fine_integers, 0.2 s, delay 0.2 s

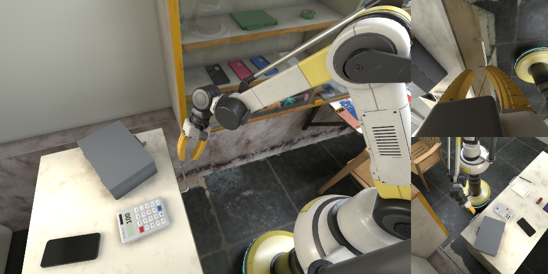R 488 361 222, -14 35 -93, -9 -93 -34, 31. Camera 60 493 906, 56 -27 -78, -41 -91 2
48836,36143,22153,-27752,969,2141,3122

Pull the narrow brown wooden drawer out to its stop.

48840,36152,17633,-27748,972,2144,3078
